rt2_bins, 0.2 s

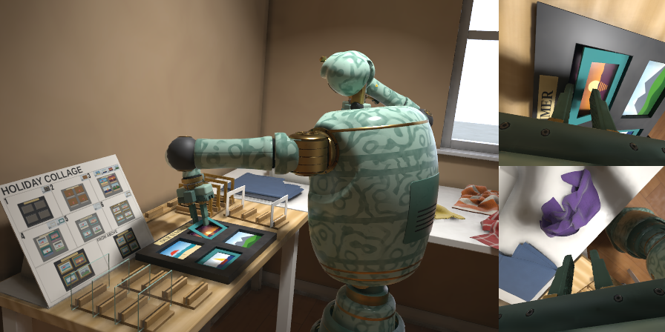R 321 -370 306, -1 1 -100, -96 29 1, 26. L 491 233 43, -24 -8 -97, -91 -32 26, 26. Base. Camera -608 1219 605, 65 -72 -24, -73 -68 6

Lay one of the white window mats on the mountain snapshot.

0 128 128 128 128 128 128 195 134 130 128 130 121 128 195 128 128 128
